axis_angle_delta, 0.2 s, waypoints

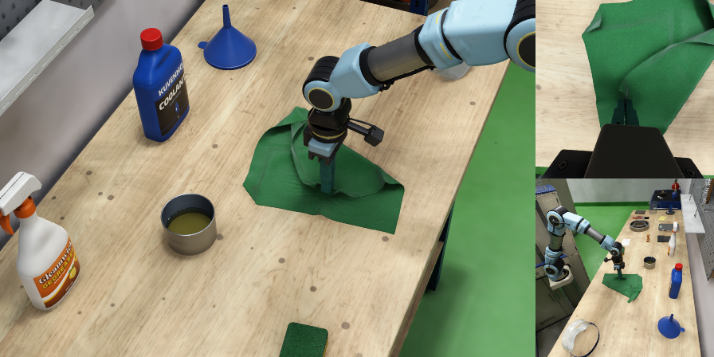R 542 -447 27, 0 1 -100, -73 -68 -1, 2. Camera 929 447 1164, -19 -63 -75, -94 34 -4

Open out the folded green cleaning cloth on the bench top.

position: 0.0 -0.1 0.2; rotation: -0.80 -0.60 0.01 0.1; gripper: 0.4
